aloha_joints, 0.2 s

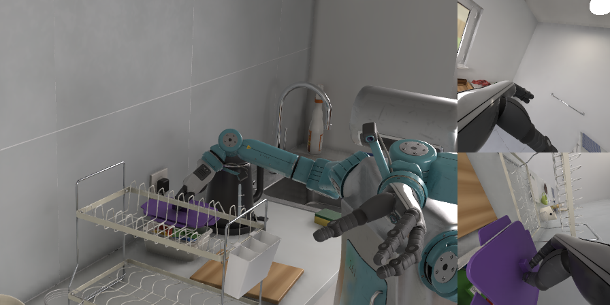R joints -25 63 52 85 -83 68 90, 386 -643 155, 42 -35 -84, 64 77 0, 2, tips 15 32 124, 17 53 125, 7 45 63. L joints 32 130 10 130 -116 92 -20, 387 478 564, 89 30 -34, 27 -95 -13, 96, tips 15 12 123, 21 -106 124, 4 -106 125. Torso joints 327. Base. Camera 750 1255 956, -24 -92 -32, -97 24 5
[0.550, 2.275, 0.183, 2.265, -2.020, 1.602, -0.354, 1.00, 0.015, 0.012, 0.123, 0.021, -0.106, 0.124, 0.004, -0.106, 0.125, -0.434, 1.099, 0.915, 1.492, -1.453, 1.186, 1.565, 0.03, 0.015, 0.032, 0.124, 0.017, 0.053, 0.125, 0.007, 0.045, 0.063, 0.327, 0.000, 0.000, 0.000]

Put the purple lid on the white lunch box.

[0.547, 2.277, 0.185, 2.265, -2.019, 1.602, -0.352, 1.00, 0.015, 0.012, 0.123, 0.021, -0.106, 0.124, 0.004, -0.106, 0.125, -0.409, 1.137, 0.833, 1.391, -1.450, 1.150, 1.520, 0.00, 0.016, 0.045, 0.120, 0.019, 0.041, 0.120, 0.007, 0.044, 0.063, 0.327, 0.000, 0.000, 0.000]
